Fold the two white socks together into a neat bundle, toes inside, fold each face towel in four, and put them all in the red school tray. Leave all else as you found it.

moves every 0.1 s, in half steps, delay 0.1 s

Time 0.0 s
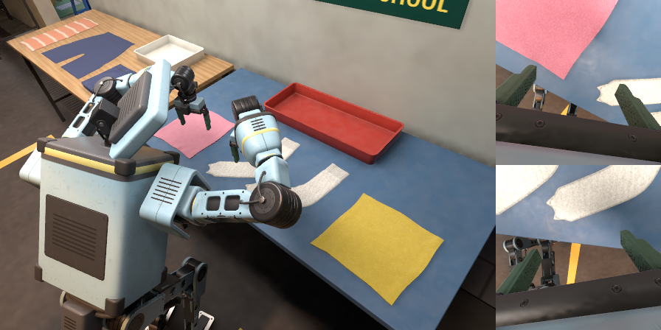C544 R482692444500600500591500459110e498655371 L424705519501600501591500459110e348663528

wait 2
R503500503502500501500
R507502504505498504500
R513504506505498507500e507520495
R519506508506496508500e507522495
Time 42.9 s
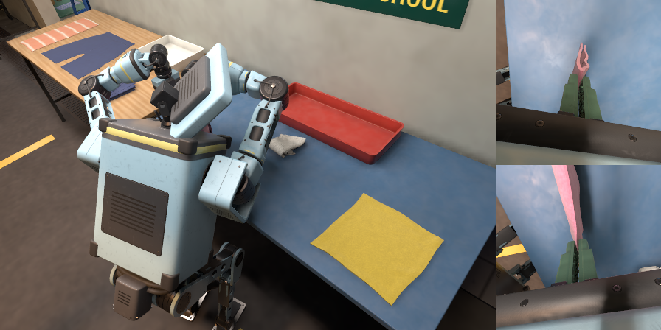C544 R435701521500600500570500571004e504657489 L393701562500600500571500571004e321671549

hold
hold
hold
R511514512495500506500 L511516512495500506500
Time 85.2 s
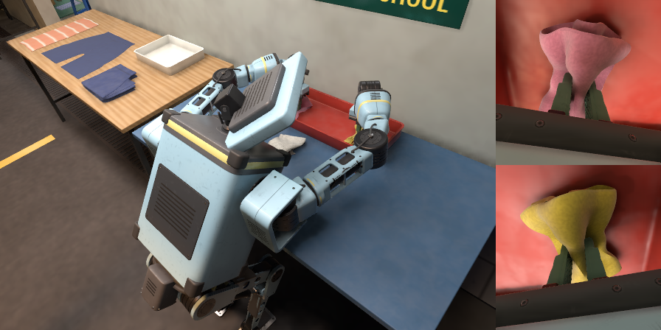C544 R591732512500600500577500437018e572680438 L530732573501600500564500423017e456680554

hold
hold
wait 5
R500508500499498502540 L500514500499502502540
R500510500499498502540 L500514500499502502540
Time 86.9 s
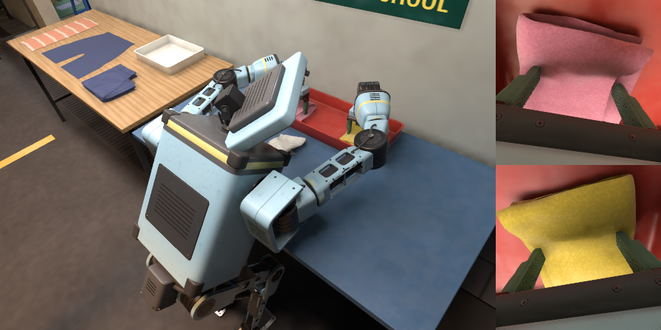C544 R591732512501600500578500437099e572680438 L531733573500600500563501422100e456681554

R500470497 L496462499
R495440496 L495430496
R495416493 L495406490
R494408482e496452486 L489406470501498498500
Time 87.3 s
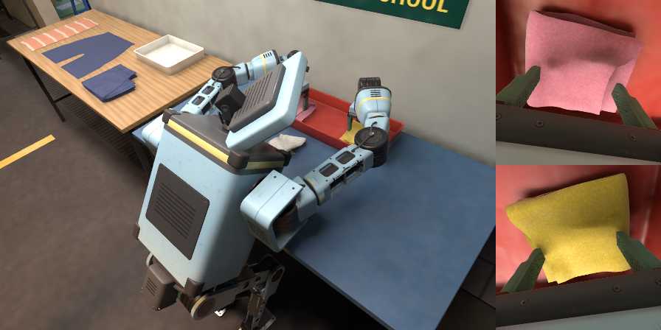C544 R591723511501600500578500437100e572675437 L530722572500600500563500422100e455674553

R492416464e508452470 L483426443501494498503
R490432441499504502500e521462442 L477454422503492497500e461468511
R490452423499506502500 L475480407503490497500e463474513
R489466411500506500500 L474492398503488497500
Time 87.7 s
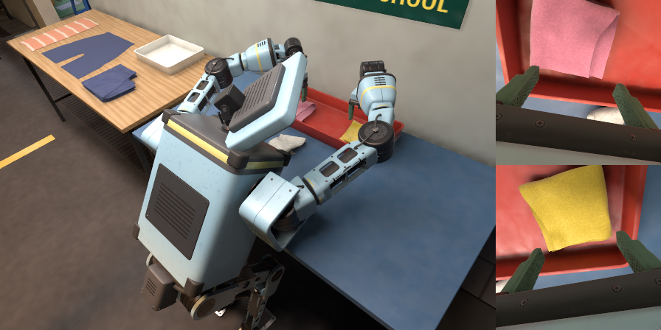C544 R589706501500600500577500436100e576666425 L526708558502600502567500425103e448666555

R490472407500506500500 L475494397503488497504
R489474406499506502500 L475494397503490497500
R489474406499506502500 L475496397503490497500
R490474407500506500500 L474496398503488497500
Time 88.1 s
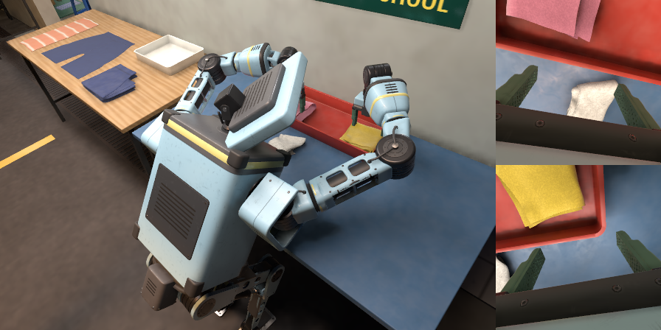C544 R586700481501600500574499433100e581665405 L520707536504600505573501431107e445663555

R489474409500506500500e505494415 L474494398503488497503e509472484
R490476420499504502500 L478496410501492498500
R493482438499504502500 L483498430501494498500
R496490465 L491498458
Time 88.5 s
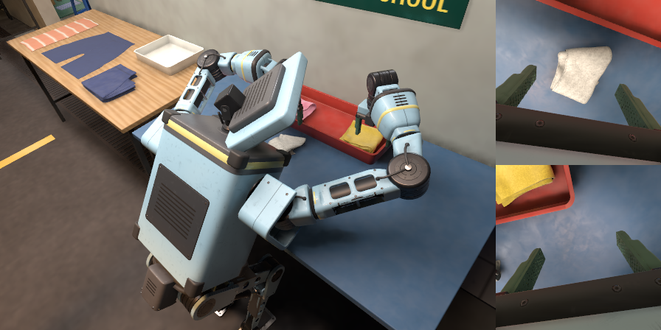C544 R584694463501600500572500430100e582664389 L515706515506599508578500437110e447658552

L496500483498498499500
R501500498
hold
hold
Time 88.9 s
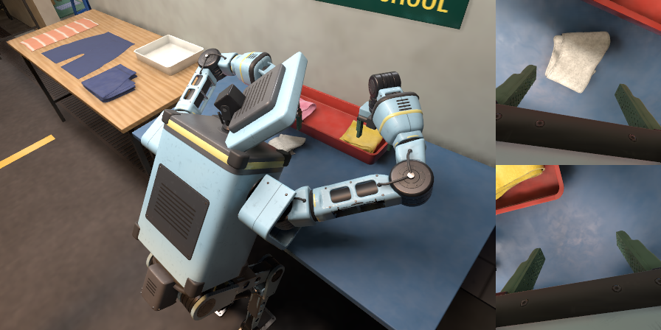C544 R583694460500600500571500430100e582664388 L514706512507599508579500438110e448657552

hold
L497520497500504500500
L493544496500510500500
L491566495500516500500
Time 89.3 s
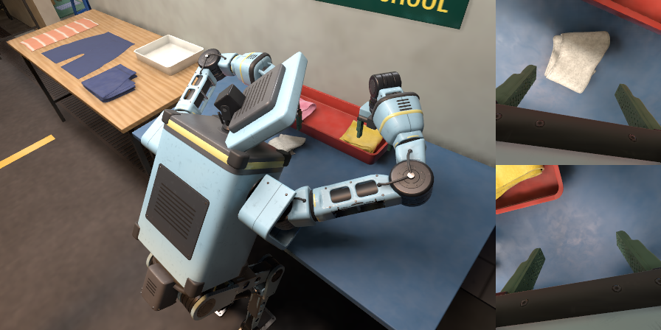C544 R584694460500600500571500430100e582665388 L514709511507599508577499436110e448660553

L490578494500518500500
L488574495500516500500e501536511
L491564495500514500500e501528508
L495554496e502526507
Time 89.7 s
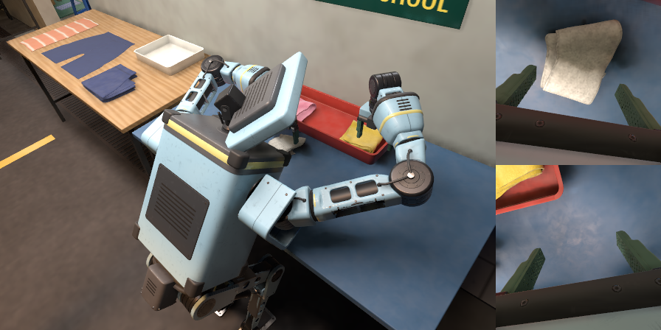C544 R584694460500600500571500430100e582664388 L512725510508599507569500427110e448668556

L498548499e506522502
L497542500
L498534499
L500520500
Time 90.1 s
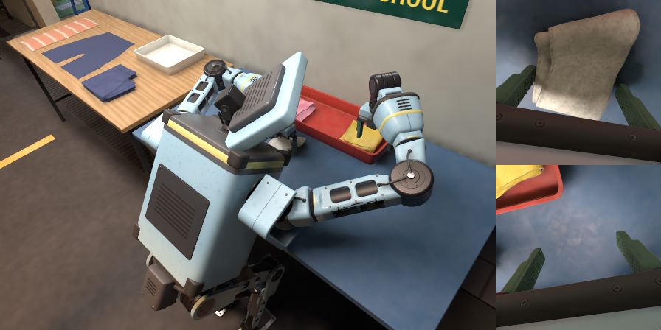C544 R584694460500600500571500430100e582665388 L511735510508599507567500426110e449673556

hold
hold
L500498500500500500460
L500498500500500500460
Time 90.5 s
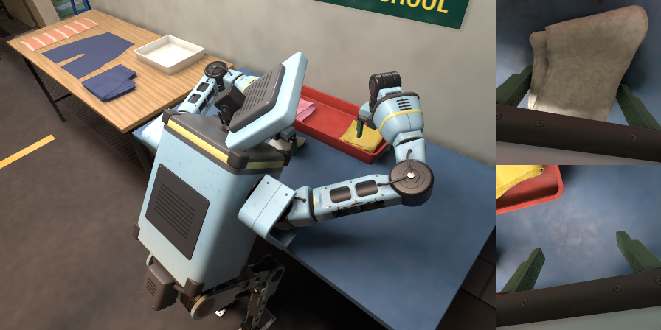C544 R584694460500600500571500430100e582664388 L511737510508599507567500426109e449673556

L500500500500500500490
L500500500500500500490
L500500500500500500490
L500500500500500500490
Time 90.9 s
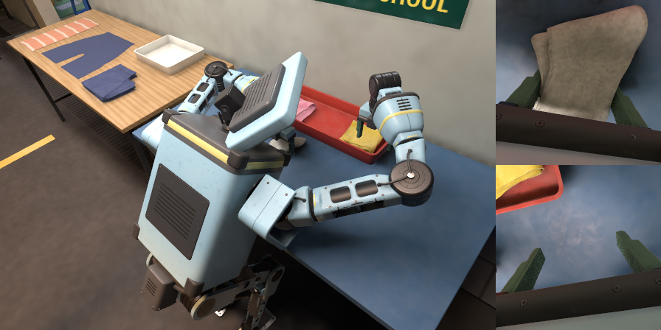C544 R584694460500600500571500430100e582664388 L511736509508599507567500426072e449673556

L500500500500500500490
L500500500500500500490
L500500500500500500490
L500500500500500500490
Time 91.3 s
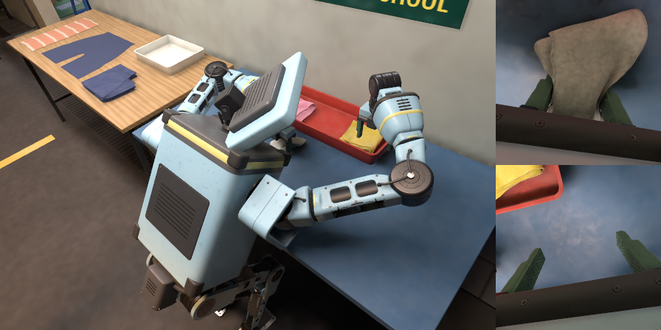C544 R584694460500600500571500430100e582664388 L511736509508599507567500426058e449673556

L500500500500500500490
L500500500500500500490
L500500500500500500490
L500502500500500500494
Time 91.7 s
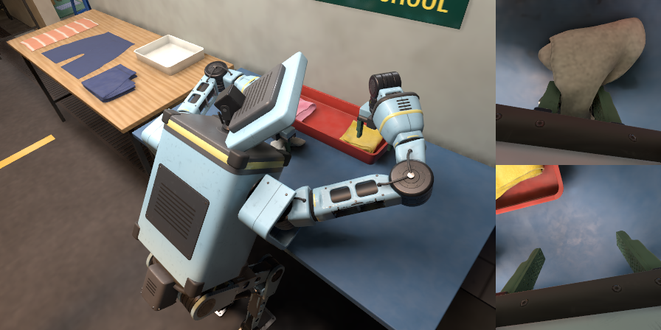C544 R584694460500600500571500430100e582664388 L511736509508599507567500426033e449673556

hold
hold
L502496501
L503476503
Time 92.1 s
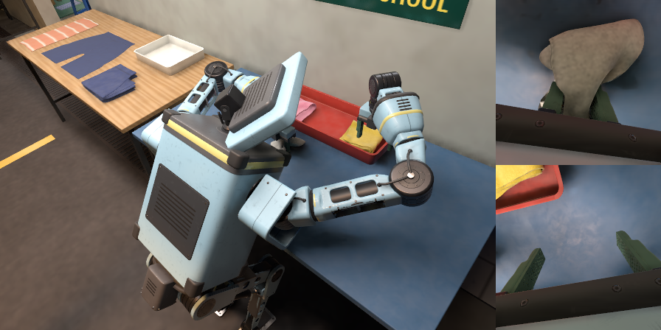C544 R584694460500600500571500430100e582664388 L511736509508599507567500426031e449673556

L505452504
L505434504
L507426504
L507432504
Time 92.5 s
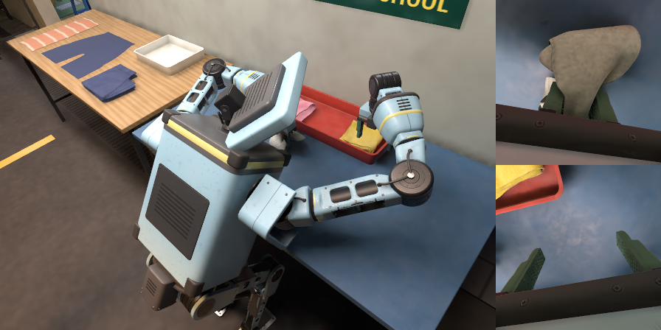C544 R584694460500600500571500430100e582664388 L512725510508599507567500426030e448667555

L504448501e498468490
L502472501
hold
hold
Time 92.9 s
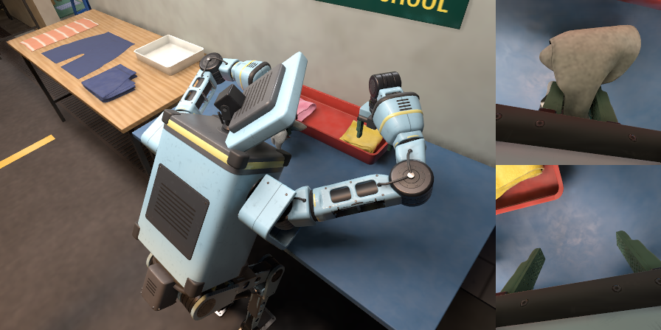C544 R584694460500600500571500430100e582664388 L513716511508599507567500426030e447663554

hold
hold
hold
hold
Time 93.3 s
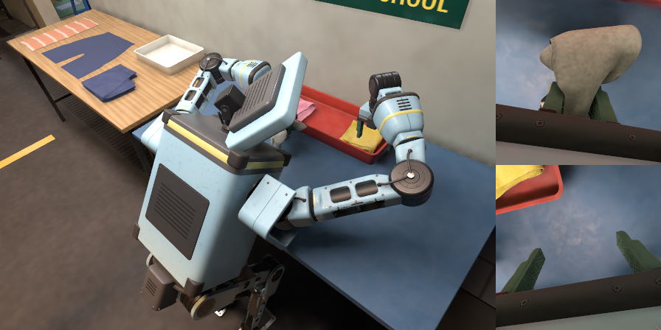C544 R584694460500600500571500430100e582664388 L513716511508599507567500426030e447663554

hold
hold
hold
hold
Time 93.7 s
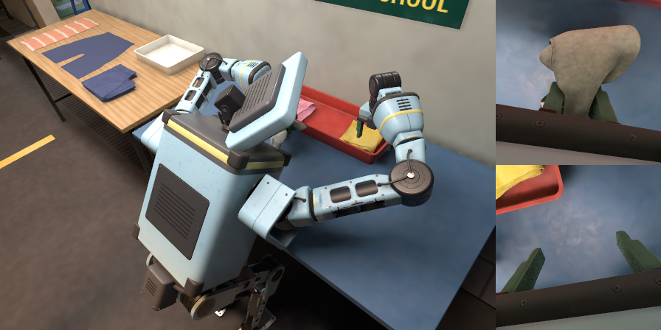C544 R584694460500600500571500430100e582664388 L513716511508599507567500426030e447663554

hold
hold
hold
hold
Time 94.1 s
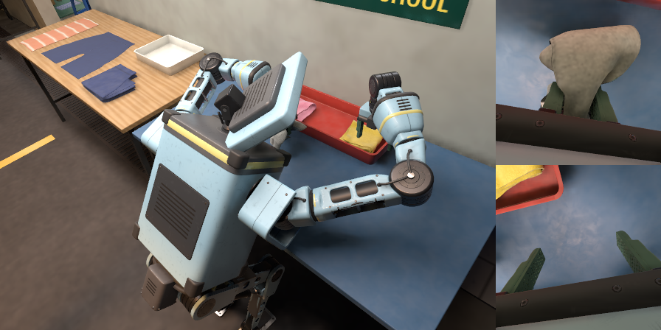C544 R584694460500600500571500430100e582664388 L513716511508599507567500426030e447663554

hold
hold
hold
hold
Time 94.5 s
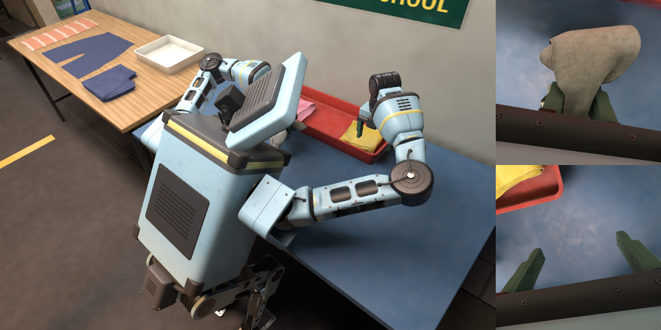C544 R584694460500600500571500430100e582664388 L513716511508599507567500426030e447663554

hold
hold
hold
hold
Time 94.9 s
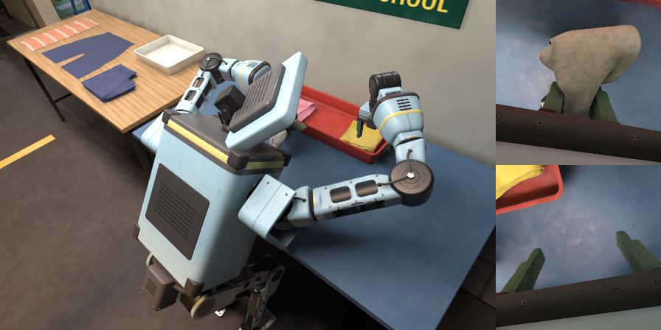C544 R584694460500600500571500430100e582664388 L513716511508599507567500426030e447663554

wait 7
L512476508
L525450517
L543440529501500498500
L560444541503500497500
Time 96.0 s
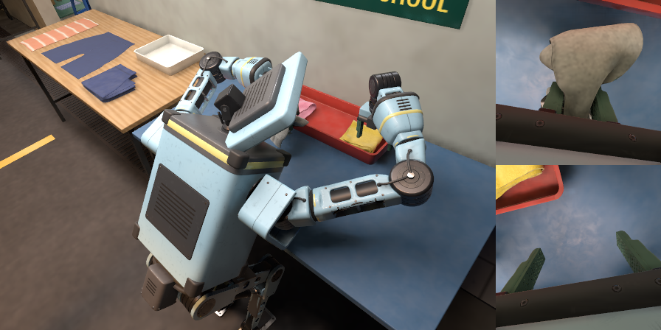C544 R584694460500600500571500430100e582664388 L517709513508599507567500426030e449660552

L575464551507498495500
L584486559508496494500e538496474
L587500562508498491500e539504476
L588502563509498489500e545508473
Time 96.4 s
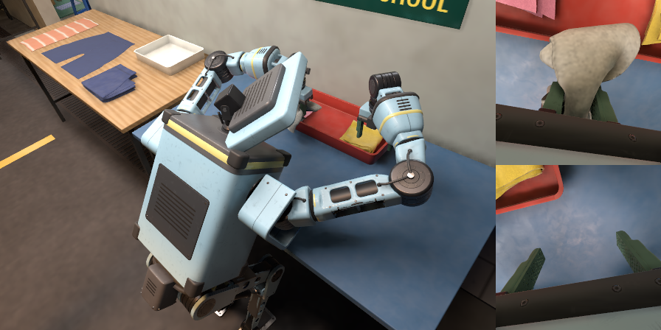C544 R584694460500600500571500430100e582665388 L533702525512599511568500427030e457659547

L588502563509496489500
L588502563509496489500
L583504560509498492500
L581504556509498492500
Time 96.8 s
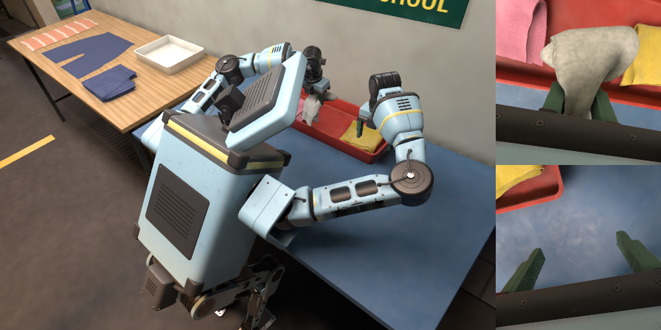C544 R584694460500600500571500430100e582665388 L552702539518597517570500429030e469662538

L573512550508498491500
L563524543507498492500
L547540535505498494500
L527562518504500495500
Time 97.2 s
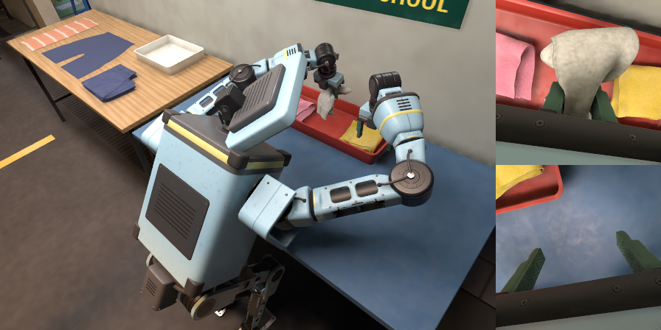C544 R584694460500600500571500430100e582665388 L567706549522595521571500430030e481669527

L509570505
L494562495499500502500
L483548486496500505500
L480538477495500506500
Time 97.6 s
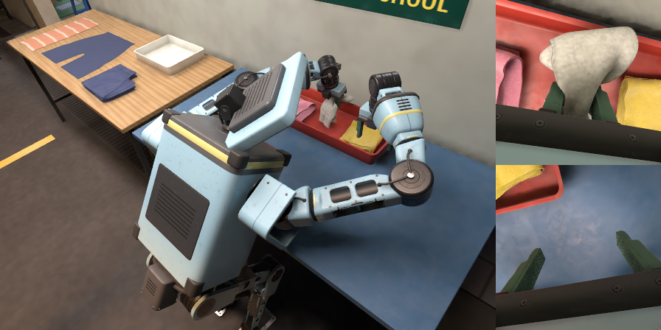C544 R584694460500600500571500430100e582665388 L568719550521595522571500430030e479675531

L474532475493500508500
L472528471489500509500
L472524474488500511500
L475522473489500509500
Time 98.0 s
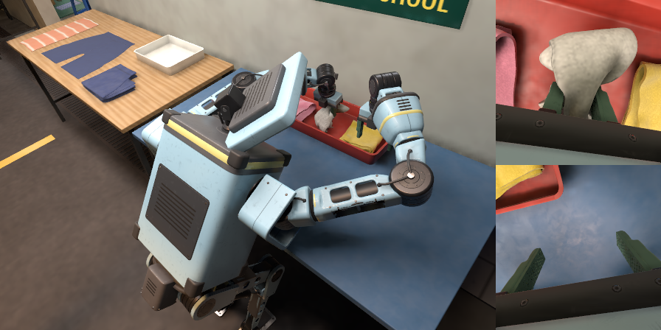C544 R584694460500600500571500430100e582665388 L562726544516598516571500430030e476677535

L476522476489500509500
L479522479491500511500
L485524484492500509500
L492526491
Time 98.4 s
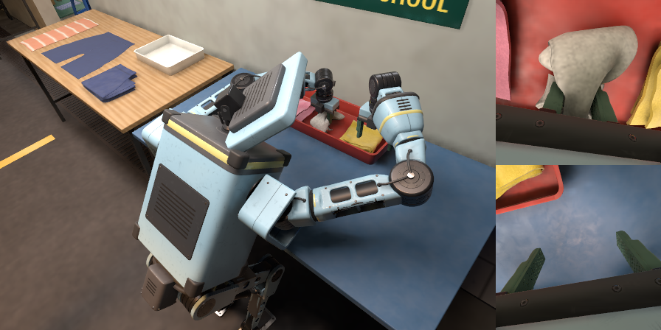C544 R584694460500600500571500430100e582665388 L557731539509599509571500430030e476679537

L495520496
hold
L500502500
hold
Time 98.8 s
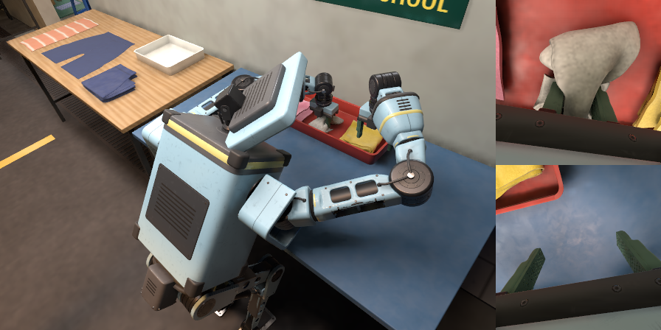C544 R584694460500600500571500430100e582665388 L557735538508599507571500430030e475680537

hold
hold
L500502500500500500540
L500502500500500500540
L500500500500500500540
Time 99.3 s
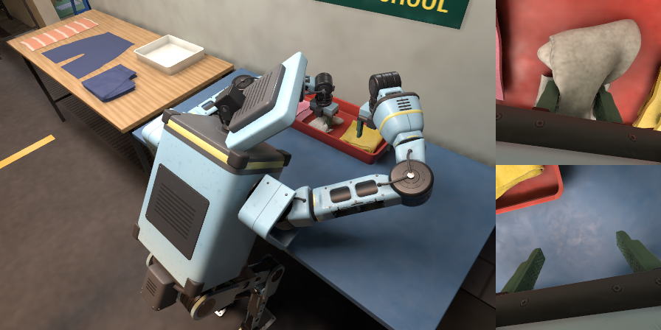C544 R584694460500600500571500430100e582665388 L557735538507599507571500429054e475681537

L500500500500500500540
L500500500500500500531
hold
hold
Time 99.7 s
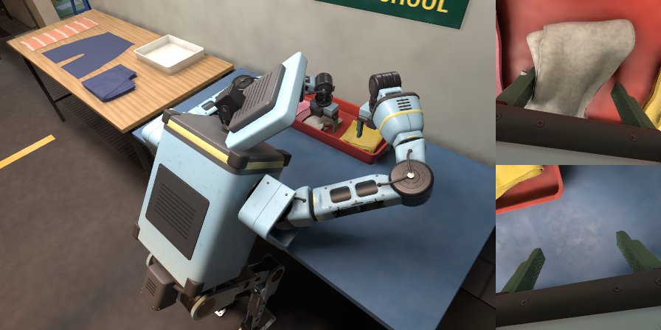C544 R584694460500600500571500430100e582665388 L557735538507599507571500429100e475681537

hold
L500498500
L498478499
L497452497
L495428496
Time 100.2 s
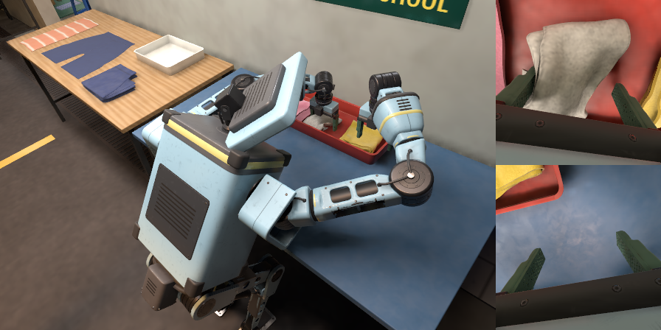C544 R584694460500600500571500430100e582665388 L556730538507599507571500430100e475678537

L491412495
L478408495
L463414497e469444515
L442430500e450452534
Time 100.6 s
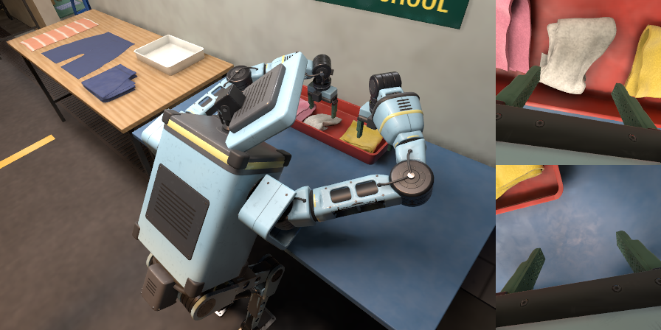C544 R584694460500600500571500430100e582664388 L552710537508599508571500429100e471667538

L422446504
L413462507
L408468505
L405472506
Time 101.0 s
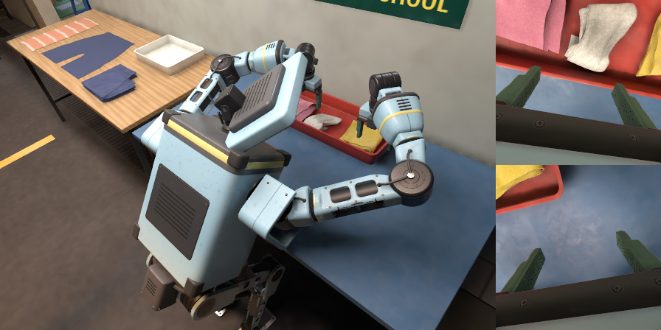C544 R584694460500600500571500430100e582665388 L533701538508599508571500429100e455661549

L405472506
L407472507
L411472508
L425478504
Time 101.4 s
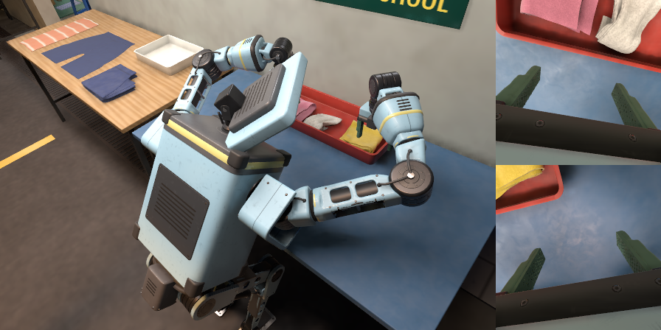C544 R584694460500600500571500430100e582665388 L513694539508599508571500429100e437659557

L445484503e451492511
L472492502
L492498501
hold
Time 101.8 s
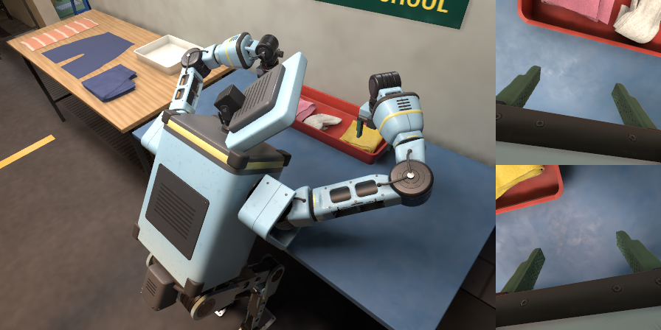C544 R584694460500600500571500430100e582665388 L505692540508599508571500430100e430658558

hold
hold
hold
hold
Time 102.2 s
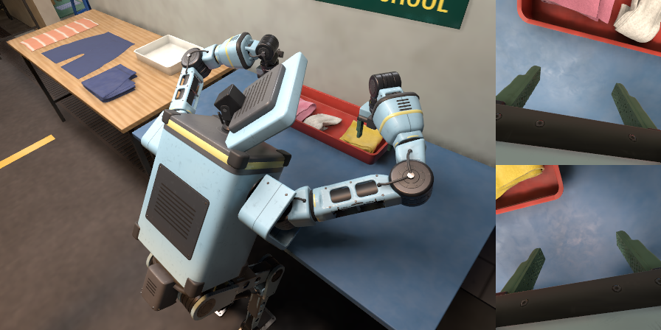C544 R584694460500600500571500430100e582665388 L505692540508599508571500430100e430658558

hold
hold
hold
hold
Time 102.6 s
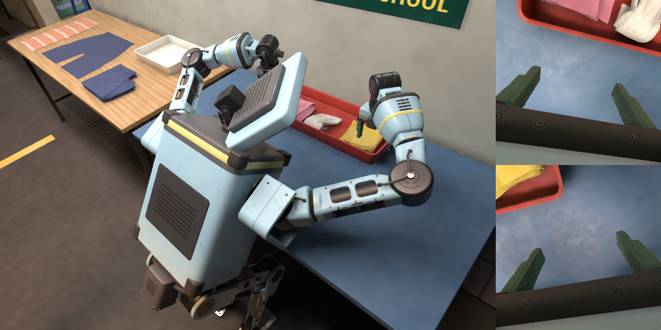C544 R584694460500600500571500430100e582665388 L505692540508599507571500430100e430658558

done
